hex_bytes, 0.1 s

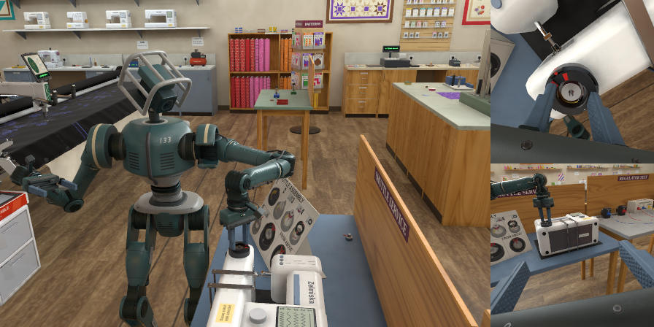R -649 545 1276, 87 7 -49, -47 -18 -86, 110. L -29 662 1108, 0 100 0, -82 0 -57, 39. Base. Camera 894, -1 34 94, 100 2 0

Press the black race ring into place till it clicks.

8008008008008008000008038097C0800800800A40800800800
